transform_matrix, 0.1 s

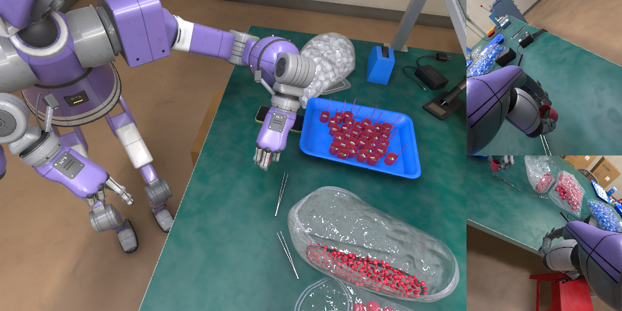R 368 -33 908, -9 -5 -99, 81 57 -10, 0, tips 33 78 95, 29 110 122, 5 40 64, -10 38 59. L 431 344 845, 0 -1 -100, -60 80 -1, 21, tips 16 -27 124, 23 -63 125, 6 -63 125, -10 -43 55. Camera 777 36 1453, -51 32 -80, 52 85 1
right matrix: -0.575 0.813 -0.089 0.368 0.818 0.573 -0.052 -0.033 0.009 -0.103 -0.995 0.908; gripper: 0.000; thumb: 0.033 0.078 0.095; index: 0.029 0.110 0.122; middle: 0.005 0.040 0.064; ring: -0.010 0.038 0.059
left matrix: -0.799 -0.602 0.005 0.431 -0.602 0.799 -0.005 0.344 0.000 -0.007 -1.000 0.845; gripper: 0.021; thumb: 0.016 -0.027 0.124; index: 0.023 -0.063 0.125; middle: 0.006 -0.063 0.125; ring: -0.010 -0.043 0.055

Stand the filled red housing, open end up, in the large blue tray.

right matrix: -0.575 0.813 -0.089 0.368 0.818 0.573 -0.053 -0.033 0.008 -0.103 -0.995 0.907; ring: -0.010 0.038 0.058
left matrix: -0.783 -0.622 -0.001 0.426 -0.622 0.783 0.001 0.399 0.000 0.002 -1.000 0.846; gripper: 0.006; thumb: 0.017 -0.043 0.119; index: 0.022 -0.056 0.123; middle: 0.006 -0.054 0.121; ring: -0.010 -0.043 0.056
